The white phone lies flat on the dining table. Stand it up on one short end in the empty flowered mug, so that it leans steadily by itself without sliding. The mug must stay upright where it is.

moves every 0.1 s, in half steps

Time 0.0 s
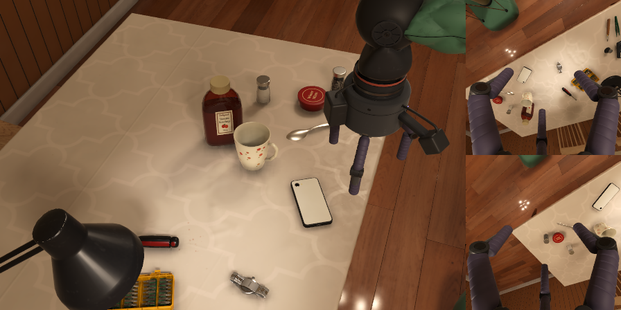C546 R605647498500600500463500407102e691575483 L542642380500600500463500407102e627583356

R503498500 L503496500
L502510507500496500500
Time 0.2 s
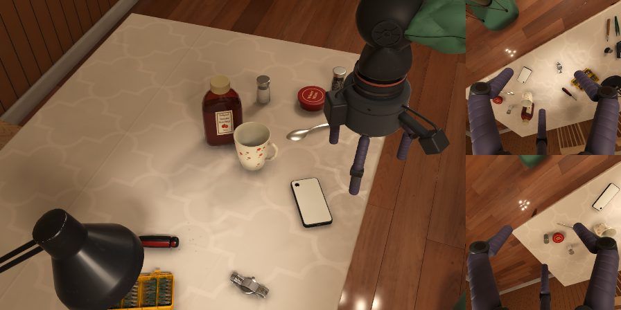C546 R605648497500600500463500407102e691575483 L542642380500600500463500407102e627583356

L502528517500492500500
L502556533499488502500
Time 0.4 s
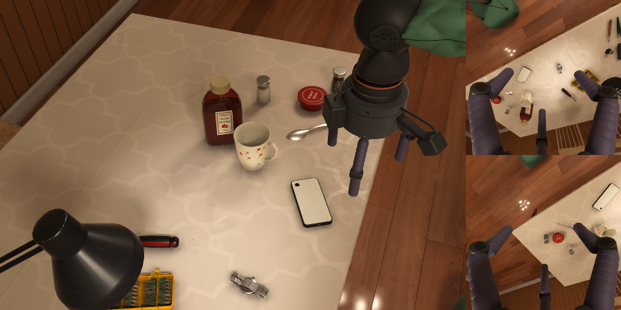C546 R605648497500600500463500407102e691575483 L542644381500600500465500406102e627583356

L500576547497484500500
L500592557497482500500
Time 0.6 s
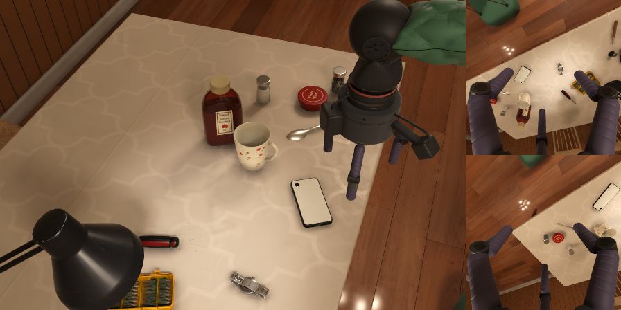C546 R605648497500600500463500407102e691575483 L542650384500600499469499405102e626584357

L498602566497482500500
L497608570499482502500
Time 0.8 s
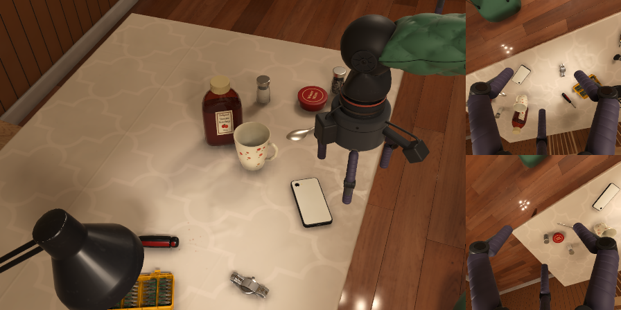C546 R605648498500600500463500407102e691575483 L541662392500600498476498403102e623587360

R503496500 L498608571499482502500
L498610571499482502500
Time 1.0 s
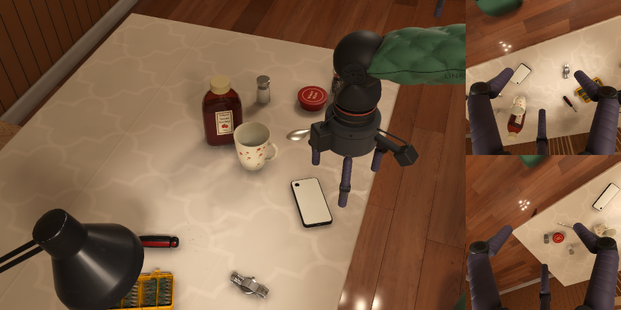C546 R605648498500600500463500407102e691575483 L541672398500600498481498402102e620590364

L498608571499482502500
L497610573499482502500
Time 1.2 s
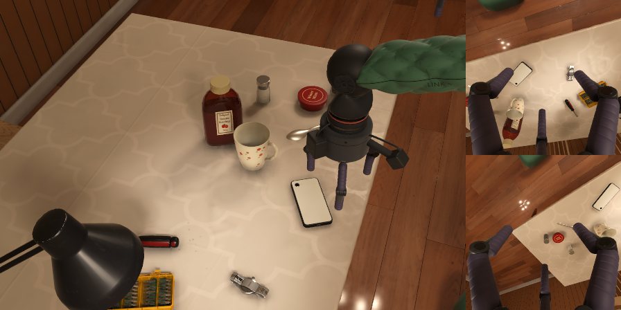C546 R605647498500600500463500407102e691575483 L541682404500600497487497401102e617594368

L498610571499482502500
L497610570499482502500
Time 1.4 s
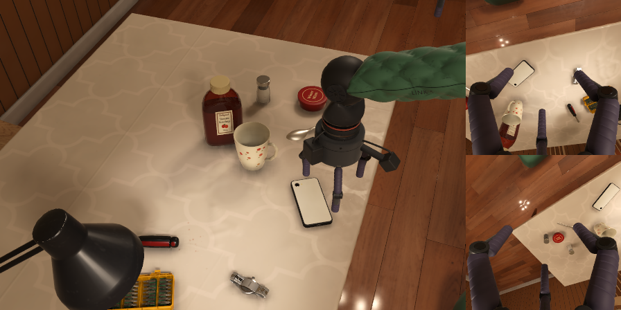C546 R605647498500600500463500407102e691575483 L540692411501600496492496400102e614600372

L496612567499482502500
L496612564499482502500
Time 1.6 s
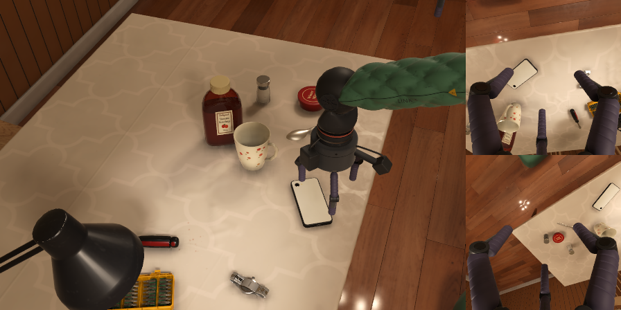C546 R605647498500600500463500407102e691575483 L540699415501600496497496400102e610606377

L500612560499482502500
L499606551500482503500
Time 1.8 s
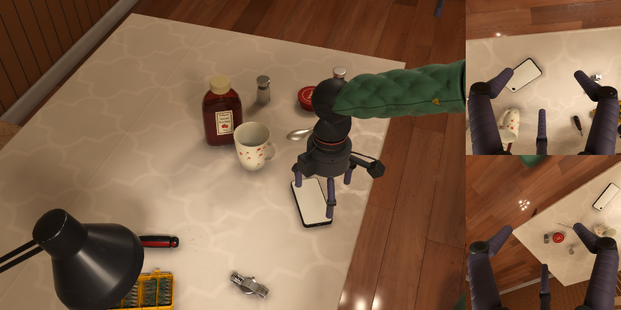C546 R605648498500600500463500407102e691575483 L539712422501600495504495400102e608613382

L501598540500480503500
L501580527500482503500
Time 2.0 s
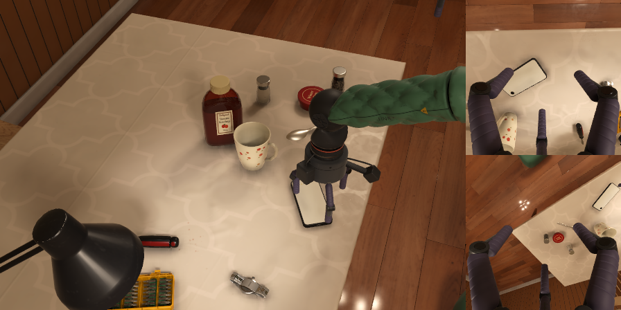C546 R605648498500600500463500407102e691575483 L539721426501600495510495401102e606620386

L503562515499486502500
L502538507499490502500
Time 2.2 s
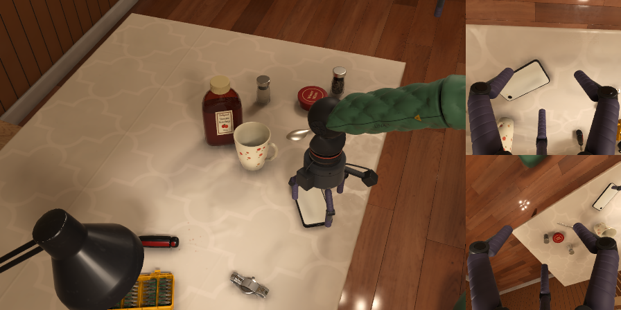C546 R605648498500600500463500407102e691575483 L539726427501600495514495401102e605625388

L504518501
L501504498
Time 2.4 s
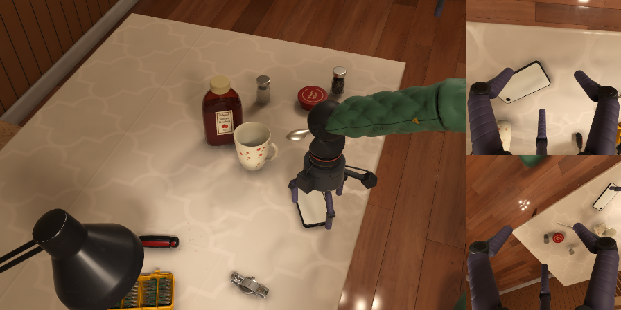C546 R605648498500600500463500407102e691575483 L539728427501600494515494401102e605626388

hold
hold
hold
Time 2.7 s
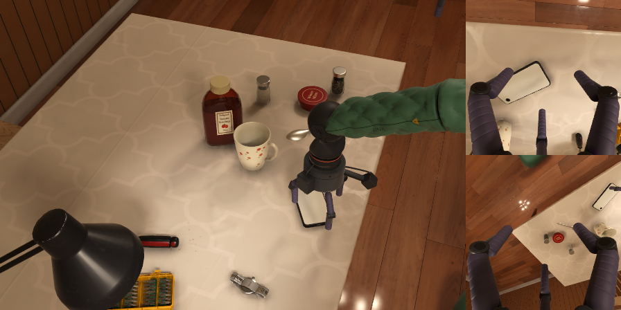C546 R605648498500600500463500407102e691575483 L539728427501600494515494401102e605627388

hold
L503494500
L504492498
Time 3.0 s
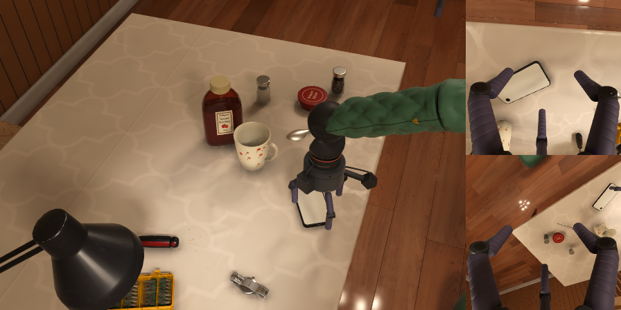C546 R605648498500600500463500407102e691575483 L539728427501600494515494401102e605627388

hold
hold
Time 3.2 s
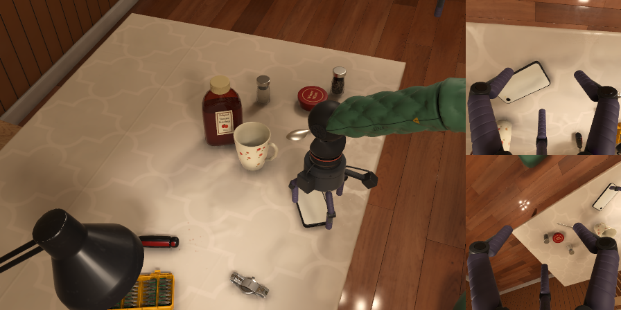C546 R605647498500600500463500407102e691575483 L539728427501600494515494401102e605626388

hold
L501510498
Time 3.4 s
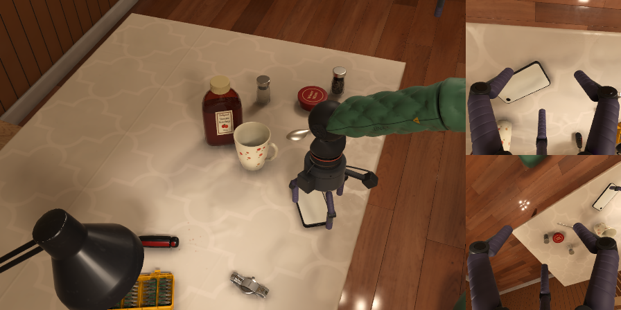C546 R605647498500600500463500407102e691575483 L540728427501600494515494401102e605626388

L500526497501500498500
L501542496
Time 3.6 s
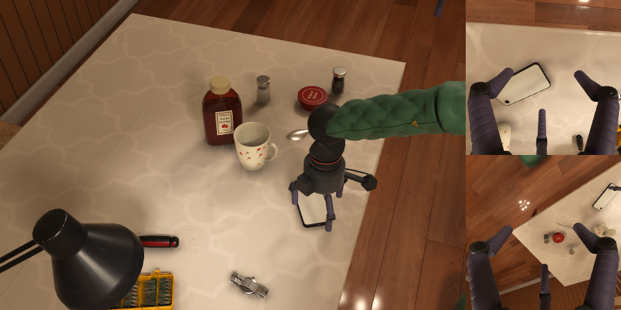C546 R605647498500600500463500407102e691575483 L539730427501600495515495401102e604627388

L500548497
L501544498
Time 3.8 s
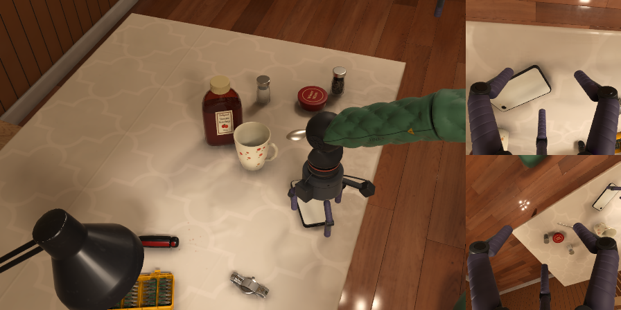C546 R605648498500600500463500407102e691575483 L539735427502600495515495401102e604631388

L501538498
L501528498
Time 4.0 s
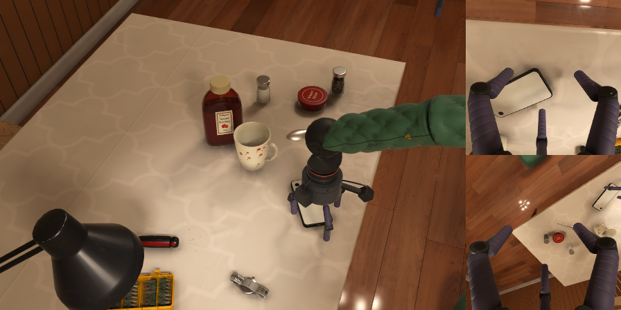C546 R605647498500600500463500407102e691575483 L539739427502600495515495401102e603634389

L501520498
L501508498
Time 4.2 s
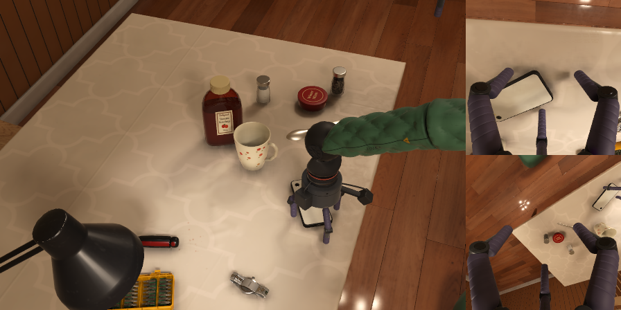C546 R605647498500600500463500407102e691575483 L539741427501600495515495401102e603636389

hold
hold
hold
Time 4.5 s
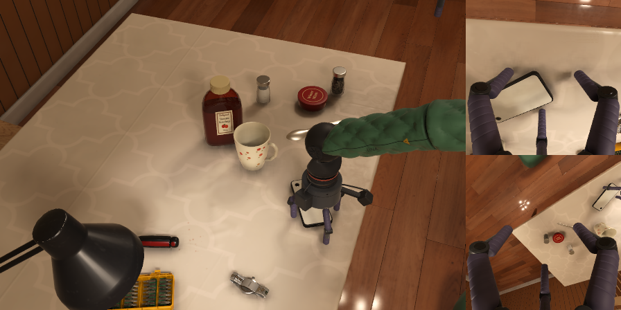C546 R605647498500600500463500407102e691575483 L539741427501600495515495401102e603636389

L503498500500502500465
hold
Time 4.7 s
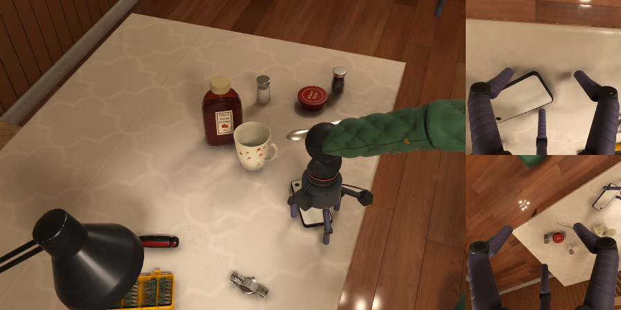C546 R605647498500600500463500407102e691575483 L539741427501600495515495401102e603636389

hold
hold
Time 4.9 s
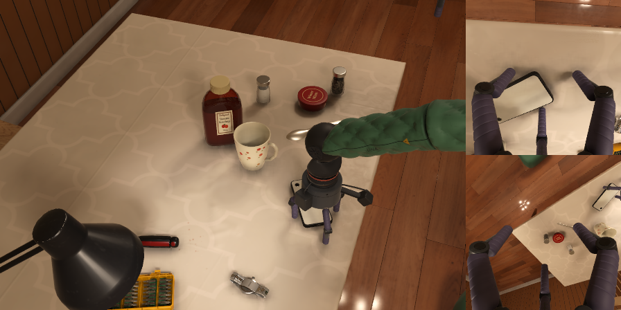C546 R605648498500600500463500407102e691575483 L539741427501600495514495401092e603636389

hold
hold
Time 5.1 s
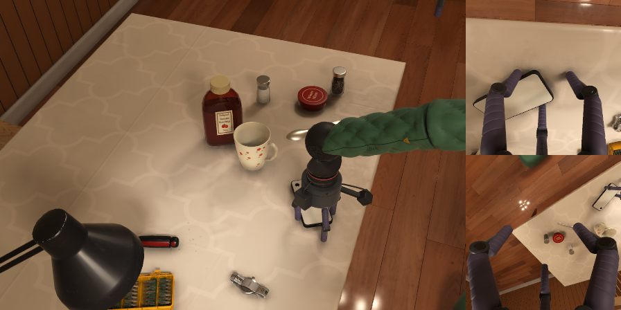C546 R605647498500600500463500407102e691575483 L539741427501600495515495401080e603636389

hold
hold
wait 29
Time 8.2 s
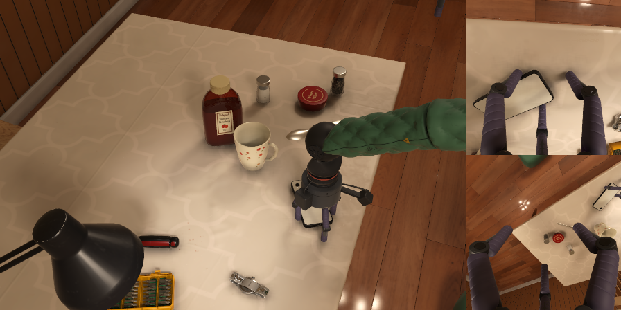C546 R605647498500600500463500407102e691575483 L539741427501600495515495401079e603636389

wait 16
L494484498495508506500
L484468497488518511500
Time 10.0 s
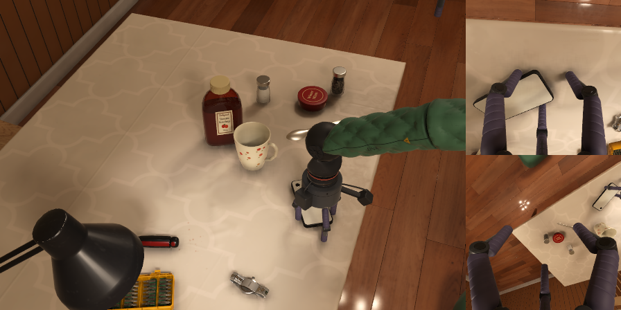C546 R605648498500600500463500407102e691575483 L539741427500600495514495401079e603635389

L471448497482526519500
L466432500479532522500
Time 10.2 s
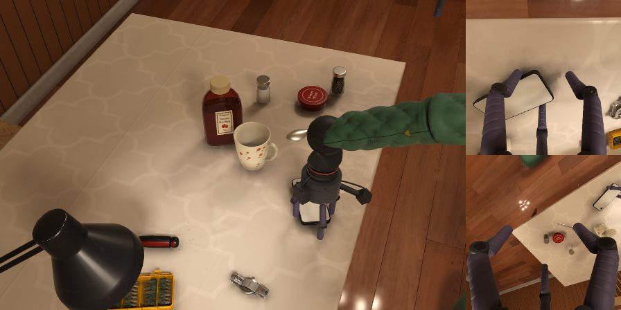C546 R605648498500600500463500407102e691575483 L537737427495599489506490401079e604633391

L462420505480534525500
L462416508478534523500
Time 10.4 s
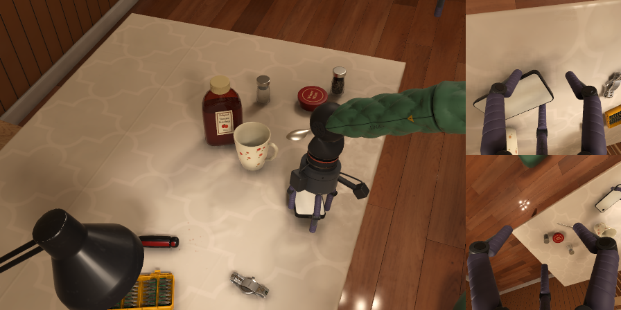C546 R605647498500600500463500407102e691575483 L533731427487598484497483401079e605630392

L461412512481534523500
L463412513479534522500
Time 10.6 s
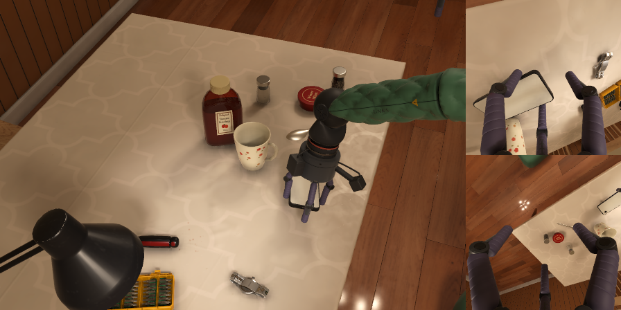C546 R605647498500600500463500407102e691575483 L530724428478595479488477404079e607626394

L462410518480534525500
L464412522478534523500
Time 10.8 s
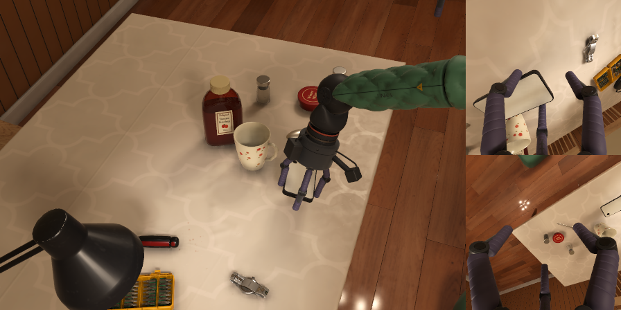C546 R605648498500600500463500407102e691575483 L526716429469592476480469407079e608623395

L463410526478534523500
L463412529478534523500
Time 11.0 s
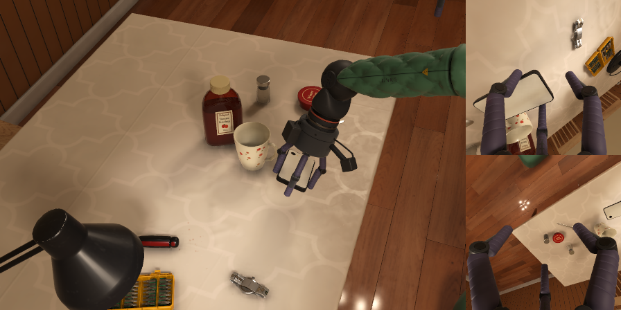C546 R605647498500600500463500407102e691575483 L523709432460588474473461412079e610620397

L462412531480534525500
L462414533481534523500
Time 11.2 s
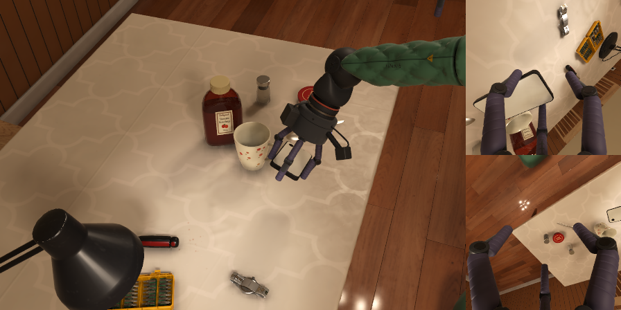C546 R605648498500600500463500407102e691575483 L519701435451583473467453418079e612618398

L461416538481534523500
L460420542479534522500
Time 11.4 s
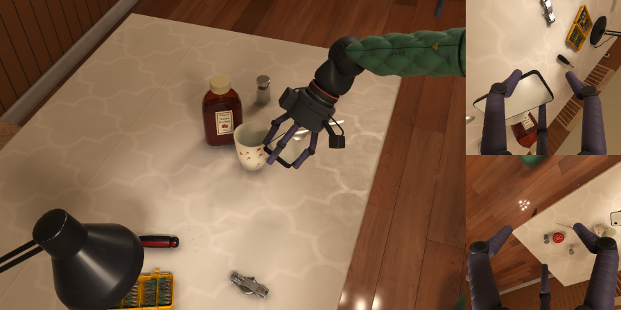C546 R605647498500600500463500407102e691575483 L515694438443578473462446425079e613616400

L459422547478534523500
L459426549480534525500
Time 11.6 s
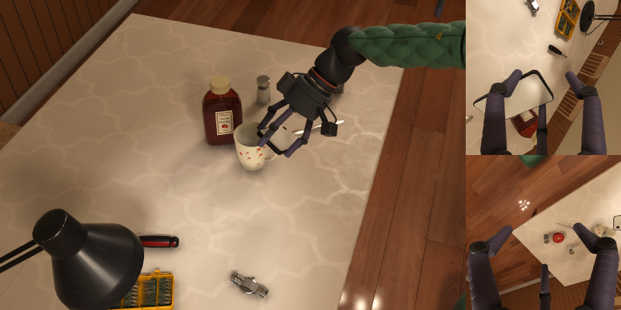C546 R605648498500600500463500407102e691575483 L512687442435572474458439433079e614616402

L459430552480536525500
L458436554480536525500
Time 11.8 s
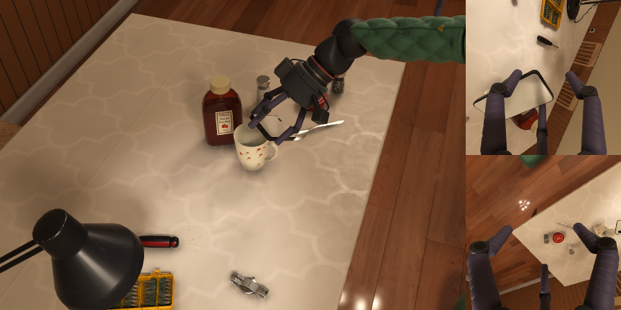C546 R605648498500600500463500407102e691575483 L508681447428565477457431442079e615616404

L458446557478536523500
L459454559480534525500
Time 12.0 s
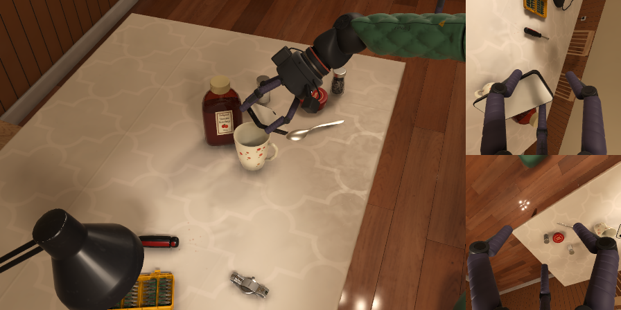C546 R605647498500600500463500407102e691575483 L504677452421558481456425452079e615618406

L460466561481534523500
L463478560481534523500
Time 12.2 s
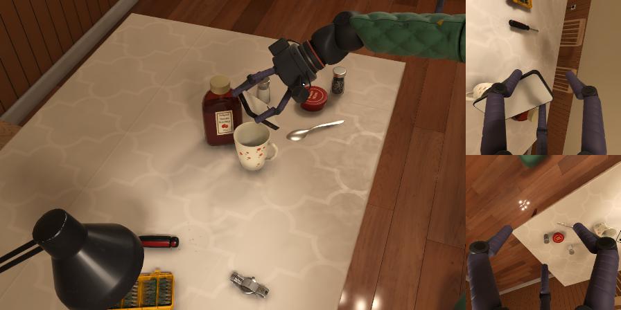C546 R605648498500600500463500407102e691575483 L500673457416552486457419461079e615621408

L468494557478536523500
L477508553480536525500
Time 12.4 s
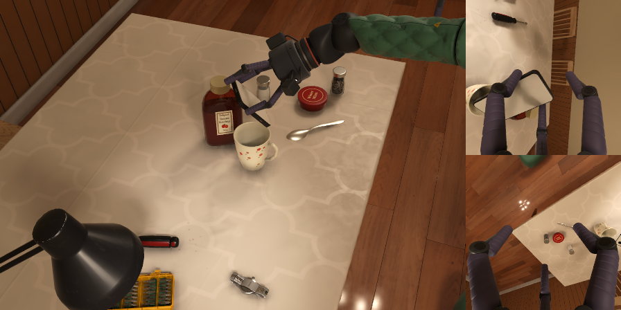C546 R605648498500600500463500407102e691575483 L497672463411545492459414471079e615625410

L486520551480536525500
L493528549481534523500
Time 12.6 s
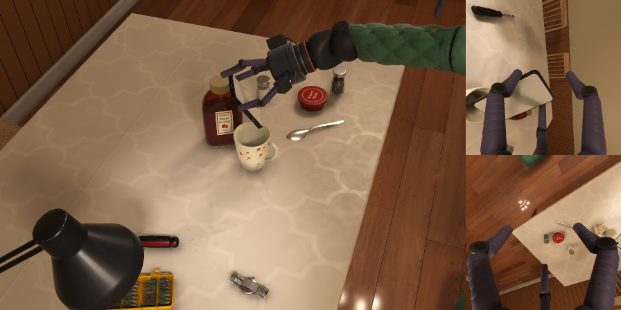C546 R605648498500600500463500407102e691575483 L495674468408538499463409481079e614628411

L503528544479534522500e492528501
L511526540479534522500
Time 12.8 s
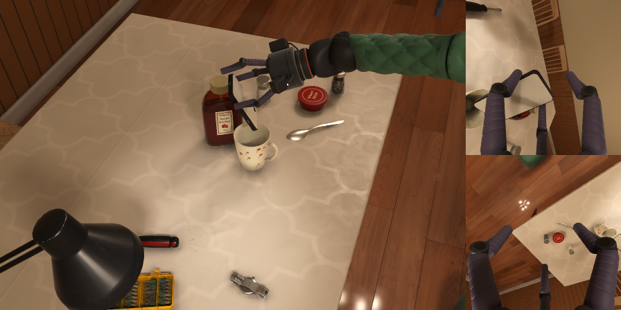C546 R605648498500600500463500407102e691575483 L494677472405532506468406491079e614631411

L516520531483532520500
L516514524486526517500
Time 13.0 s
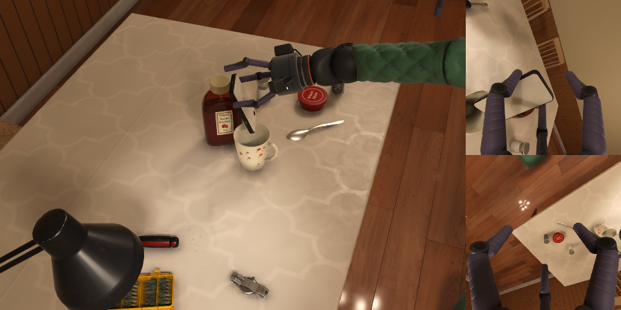C546 R605648498500600500463500407102e691575483 L496679476405526514474404500079e613631410

L511508512492516509500
hold
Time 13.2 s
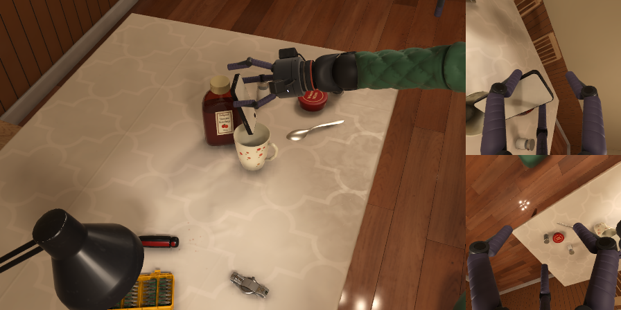C546 R605647498500600500463500407102e691575483 L497680477405523519477403505079e613631409

L504496498
hold
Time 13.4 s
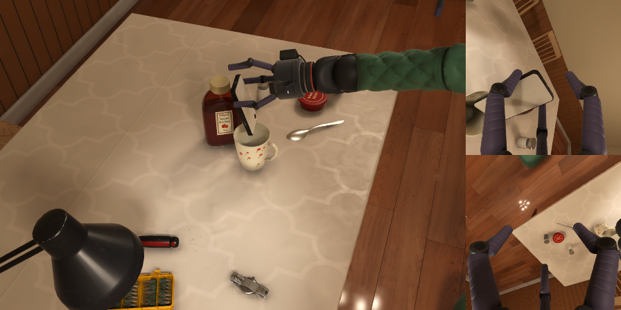C546 R605648498500600500463500407102e691575483 L497681478405523520478403505079e613631409

hold
hold
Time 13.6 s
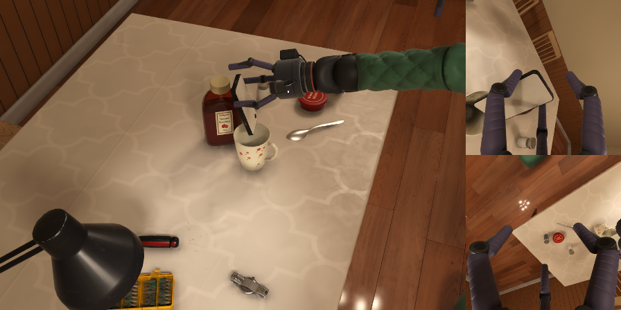C546 R605648498500600500463500407102e691575483 L497681478405523520477403505079e613631409

hold
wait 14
L500504497499500502500
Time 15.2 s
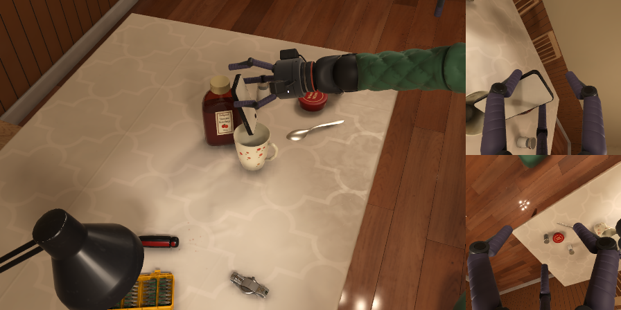C546 R605648498500600500463500407102e691575483 L497680478405523520478403505079e613631409

L498516496
L498530496499502502500
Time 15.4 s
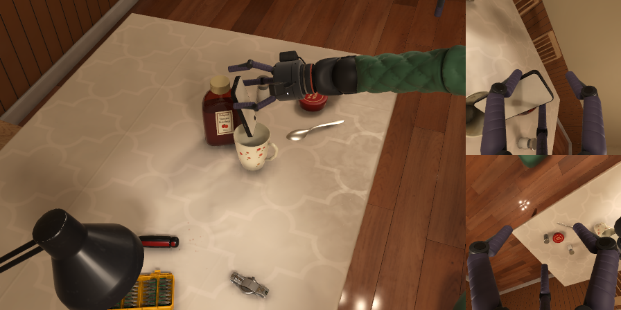C546 R605648498500600500463500407102e691575483 L496682477405523520478403505079e613632410

L501540496
L503548497
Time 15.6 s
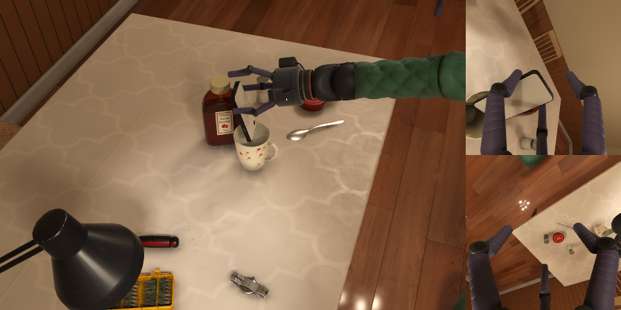C546 R605648498500600500463500407102e691575483 L496687477405523521478403506079e612634410

L503552497
L503550497
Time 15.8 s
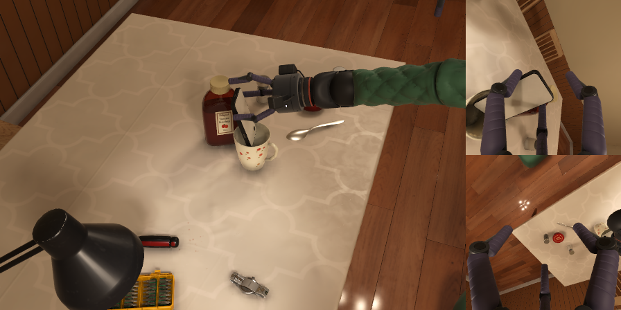C546 R605648498500600500463500407102e691575483 L496691477405523521478403506079e612638410

L504548495
L503538497
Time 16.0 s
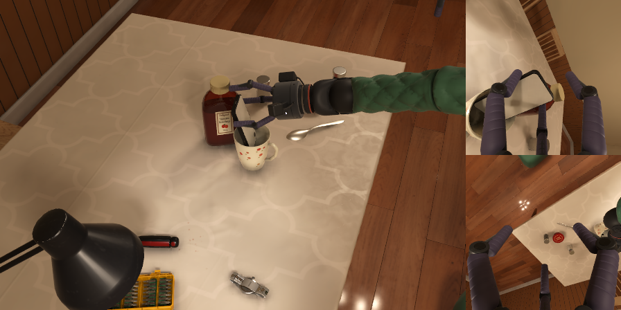C546 R605648498500600500463500407102e691575483 L496696477405523521478403506079e612642411

L503528497
L504518498
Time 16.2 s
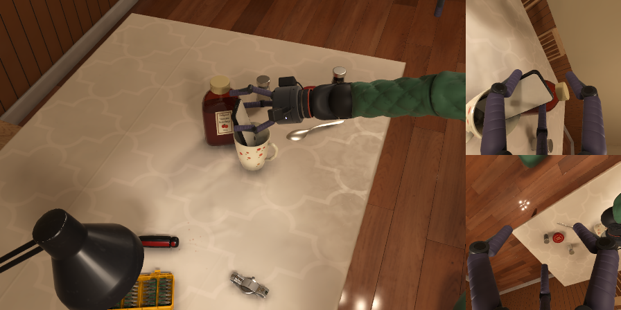C546 R605648498500600500463500407102e691575483 L496699477405522521478403506079e612644411

L503508497
L503504497
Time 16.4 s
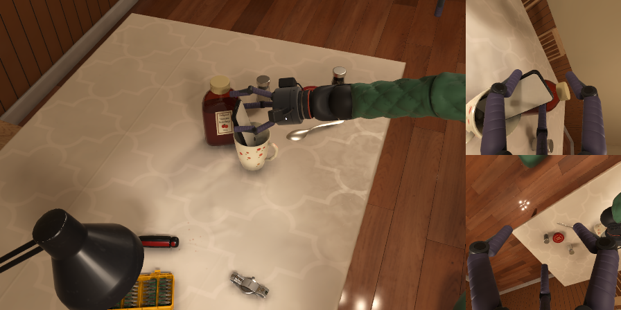C546 R605647498500600500463500407102e691575483 L496699477405522521478403506079e612645411

hold
hold
hold
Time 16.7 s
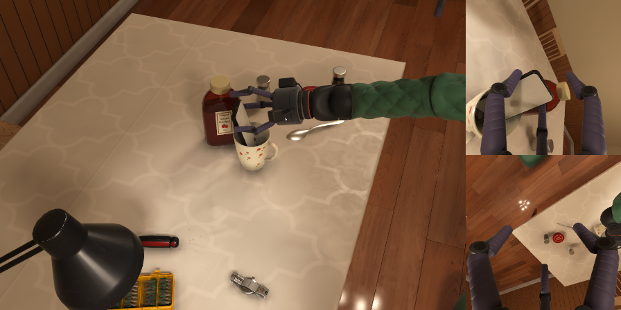C546 R605648498500600500463500407102e691575483 L496699477405523521478403506079e612645411

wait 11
L503502497500500500523
hold
hold
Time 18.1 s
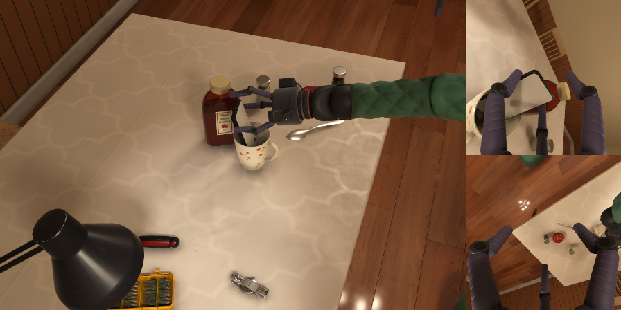C546 R605648498500600500463500407102e691575483 L496699477405523521478403506079e612645411

hold
hold
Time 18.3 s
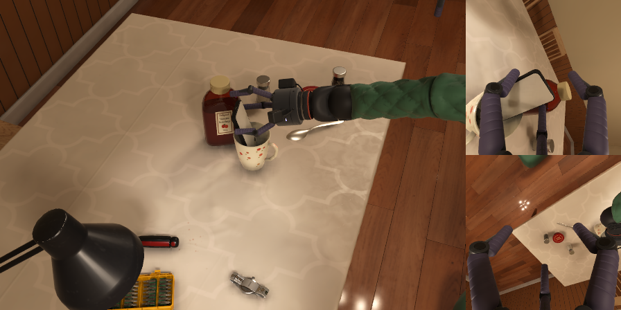C546 R605648498500600500463500407102e691575483 L496700477405523521478403506093e612646411

hold
L507494495
